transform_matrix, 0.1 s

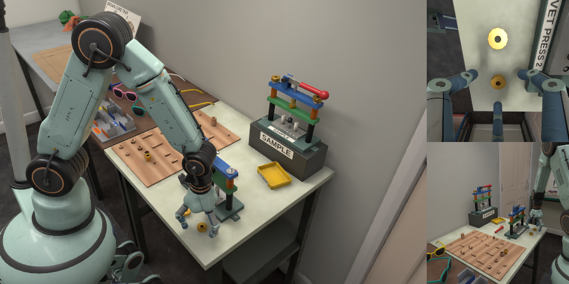R 238 -249 24, -1 0 -100, 87 -49 0, 80, tips 0 -48 147, 41 24 147, -42 24 146. Base. Camera -127 -754 813, 50 61 -61, 78 -63 0
matrix: 0.491 0.871 -0.005 0.238 0.871 -0.491 -0.002 -0.249 -0.004 -0.004 -1.000 0.024; gripper: 0.080; thumb: 0.000 -0.048 0.147; index: 0.041 0.024 0.147; middle: -0.042 0.024 0.146
base: 0.000 0.000 0.000

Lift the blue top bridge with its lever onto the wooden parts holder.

matrix: 0.465 0.885 -0.003 0.238 0.885 -0.465 -0.001 -0.249 -0.003 -0.002 -1.000 0.057; index: 0.042 0.024 0.146
